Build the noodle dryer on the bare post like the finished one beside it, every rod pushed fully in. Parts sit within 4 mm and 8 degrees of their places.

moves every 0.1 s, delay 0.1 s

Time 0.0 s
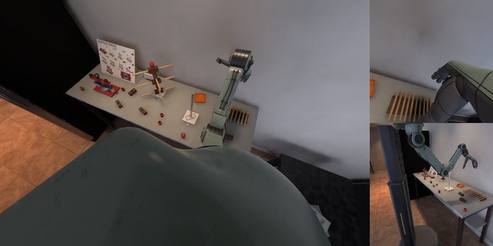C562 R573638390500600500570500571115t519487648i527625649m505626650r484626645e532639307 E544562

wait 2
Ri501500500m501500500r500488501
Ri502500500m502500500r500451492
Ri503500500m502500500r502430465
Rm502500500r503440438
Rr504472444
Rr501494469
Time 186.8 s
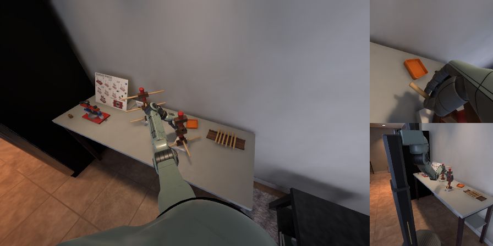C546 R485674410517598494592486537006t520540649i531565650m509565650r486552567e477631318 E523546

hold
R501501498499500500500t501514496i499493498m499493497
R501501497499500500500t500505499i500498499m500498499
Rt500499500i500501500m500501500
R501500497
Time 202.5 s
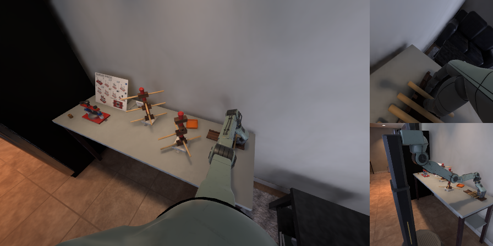C546 R598693392487599506591514461011t520538649i531569650m508568650r487549580e539624319 E523546

Ri500496500m500498500
Ri500495500m500501500
R500498500t500504499i500500499m500499499
R500491500t501509498i499499499m500496499r500500499
R498482500500498501500t501513497i499498499m499494498r500500496
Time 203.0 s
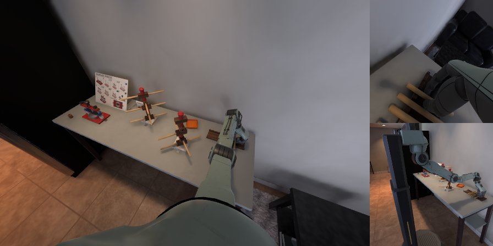C546 R598692392487599505591514461009t519537649i531566650m508566650r487549580e539624319 E523546

R492477503500491502500t501513496i499495498m499494497
R485477506500483504500t501512497i499493498m499493497r500500496
R478479509501477505500r500500497
R474482510501472505500r500500497
R471484509501470504500r500501497
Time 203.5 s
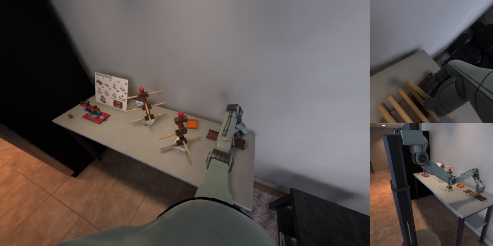C546 R588680396480598501598520495007t520539649i531566650m508564650r487549574e535632315 E523546

R470485508502470504500
R468485507502469503500r500501497
R466485507503468503500
R465485506504469502500r500501497
R465486505504469501500
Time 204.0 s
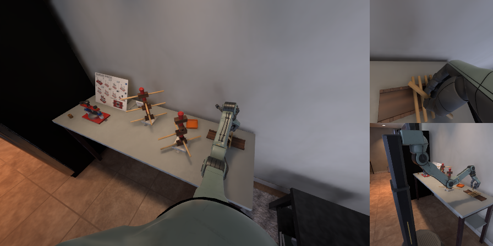C546 R572672399477597493585524546007t520539649i531566650m508564650r487550570e531638311 E523546

R464486504504468501500
R463486503504468501500t500513497r500501499
R463487502505469500500
R463488500506469499500
R462489498506468499500
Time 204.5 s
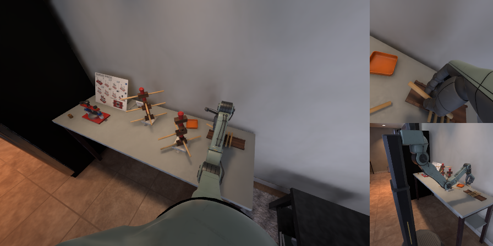C546 R552664401485598489544517588007t519539649i531566650m508565650r487551568e527643307 E523546

R461491497506468499500
R461492496506469499500
R461493495507469498500
R463495494507471498500
R466497494506475499500
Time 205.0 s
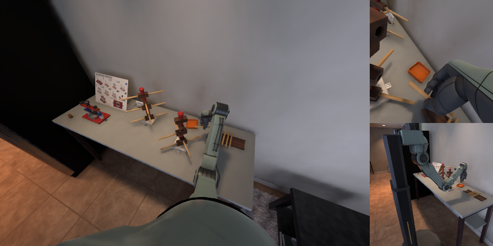C546 R529659399496600497481503598007t519539649i531566650m508565650r487551568e521648303 E523546

R473501494504483500500
R480504495502491501500
R490504497501496501500
hold
hold
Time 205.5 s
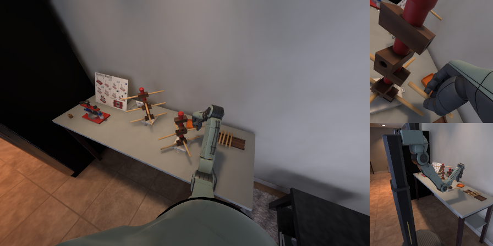C546 R520660397497600501463498593007t519539649i531566650m508565650r487551568e519650300 E523546

R500500500
hold
R496499501500498498500
R493498503501497497500
R494498502501498498500
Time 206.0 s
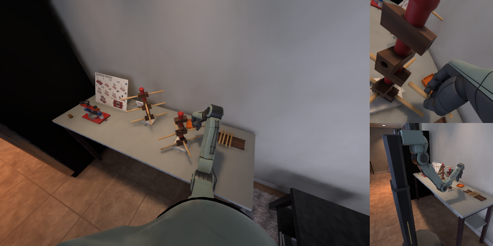C546 R519660398499600501461499592007t519539649i531566650m508565650r487551568e518650301 E523546

R497500500
R498500499
R497500498
R495499497
R494500497
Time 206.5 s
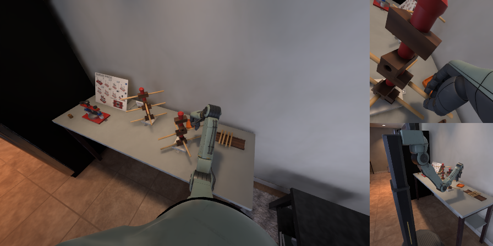C546 R517660397499600501461498592007t519539649i531566650m508565650r487551568e517650300 E523546

R496500499
hold
hold
hold
R495499498500500499500t501517494i498492497m499491495
R491499496t502519494
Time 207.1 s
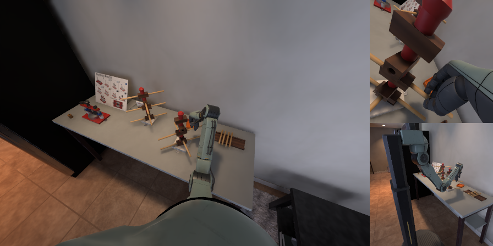C546 R516660397499600501461498592007t519539649i531565650m508565650r487551568e516650300 E523546

R490499495501499499500
R492499496m500491495
R495500497
R497500499
R498500499
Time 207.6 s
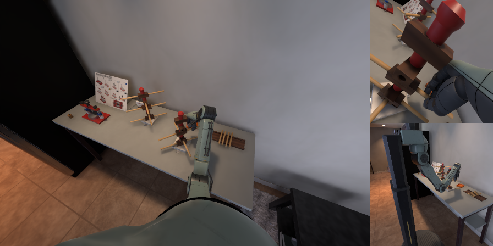C546 R511659395501600502460498592006t520539649i530566650m508564650r487551568e514652299 E523546

R498500499
R498501499499500501500
hold
hold
R498500499t501514496i499494498m499493497
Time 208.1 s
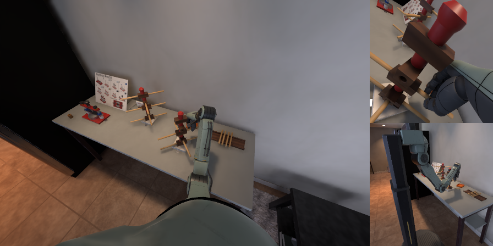C546 R510660395500600502460499592006t519539649i530565650m508564650r487551568e514652299 E523546

R497500499t500505499i500498499m500498499
Rt500499500i500501500m500501500
hold
Rt501500500i500501500m500501500
Rt501500500i500501500m500501500
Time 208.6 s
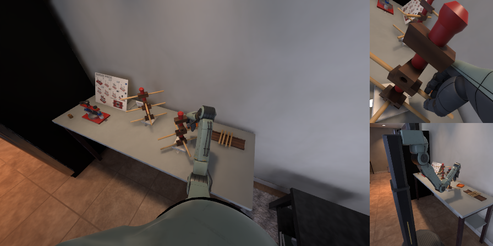C546 R510660394500600501460499592010t518537649i530567650m508566650r487551568e514652299 E523546

Rt501498500i500503500m500503500
Rt501494500i500508500m500508500r500499503
Rt501493499i500510500m500511500r500498507
Rt500497500r500497508
Rt500501500r500498508
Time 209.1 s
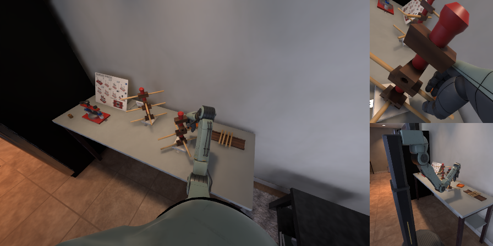C546 R510660394500600501460499592026t520531649i530577650m509577650r487549574e514652299 E523546

R501498500t500503500
R505490501500502501500r500500503
R510482503499504501500t500504500i500498500m500498500r500500502
R518482507498511501500t500503499m500498499r500500501
R525486509497519502500t500508498i500496499m499496498r500500499
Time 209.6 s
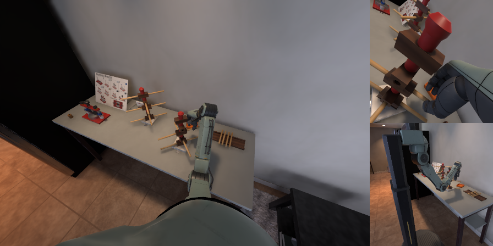C546 R513654395499600501465499594023t520535649i530577650m509577650r487548580e515650301 E523546

R530492510496525503500t500501500i500499500m500499500r500501500
R533496511496528503500t500505499i500497499m500497499r500500499
R535501510495530503500t501510498i500495499m500495499r500500497
R536504509495530503500t500499500i500501500m500501500r500500501
R537507508495530503500t500502500i500499500m500499500r500500499
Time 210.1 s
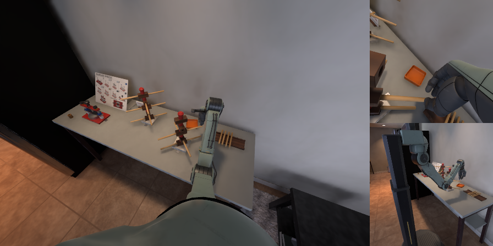C546 R530652400491599494514507599008t520545647i530572649m508572648r487548577e519645306 E523546

R537509506495530503500t499493502i500503501m500503502r500500502
R538512504495530502500m500501501r500500501
R538514502495529502500
R538515501495529501500
R538516499495529500500t500499500
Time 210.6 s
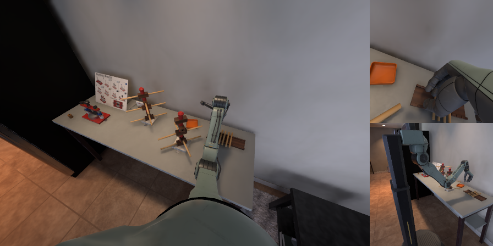C546 R550658403481598492564519575017t519538649i530574650m508574650r487548579e523641310 E523546

R537516498495530500500
R536517496495530500500
R535517496496529499500
R534518495497529498500
R533517494497529497500
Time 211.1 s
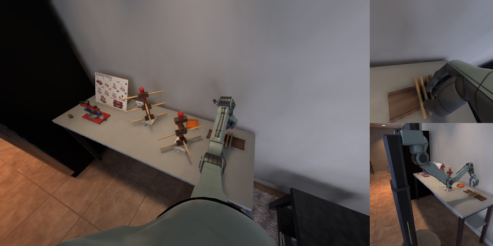C546 R570667401476597496593524527018t519538649i530575650m508575650r487548579e529635315 E523546

R531518493497528496500
R529519493498528495500
R527520492499527495500
R523520491499524495500
R519520492499520496500
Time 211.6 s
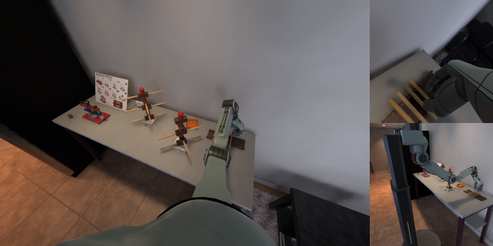C546 R587677397483598504595518474018t519538649i530575650m508575650r487548579e534627319 E523546

R512519495500512497500
R505516497500505498500
R501510499
hold
hold
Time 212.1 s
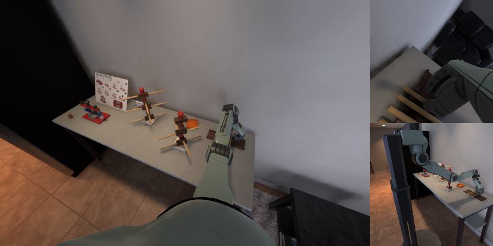C546 R591686395487599505590514460018t519538649i530575650m508575650r487548579e536624321 E523546

hold
R500509500
R501517501
R502518500
R502513500t500502500i500499500m500498500
R500507500t500505500i500495500m500495500
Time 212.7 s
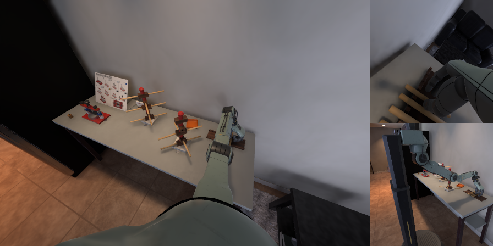C546 R592692395487599505591514460018t519538649i530575650m508575650r487548579e536622322 E523546

R499502500t500499500
Rt500498500i500495500m500495500
Ri500495500m500495500
Ri500495500m500495500
Ri500495500m500495500
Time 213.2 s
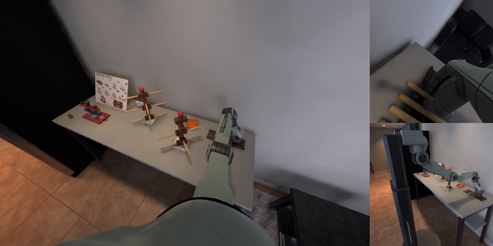C546 R592693395487599505591514460011t519538649i530568650m508567650r487548579e536622322 E523546

Rt500502500i500498500m500499500
Rt501507499i500499499m500499499r500500499
Rt501511497i499497498m499497497r500500496
Rt501513496i499495498m499495497
R500494500t501511497r500500496
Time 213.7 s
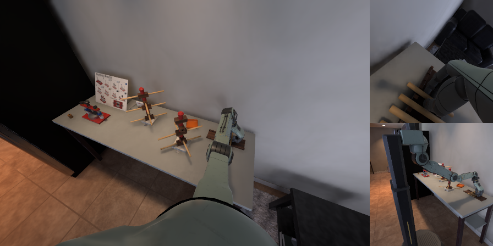C546 R592693395487599505591514460008t519539649i531566650m508566650r487549578e536622322 E523546

R499486500500500499500t501511497i499493498m500494498r500500497
R495481498500498497500r500500497
R489479496500497495500r500501497
R482481492500497494500
R477483488501496493500m499494497r500501497
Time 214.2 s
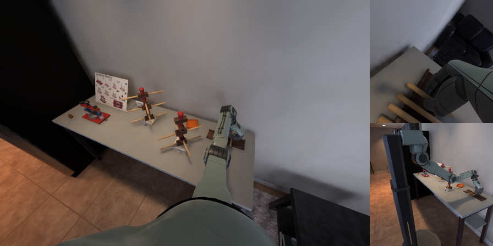C546 R589685395491599505592510462007t519539648i531565650m508566650r487549573e533628319 E523546

R476485485501496492500
R473485482501496491500r500501497
R470484479501496491500
R468483477501496492500
R465482475502495492500r500501499
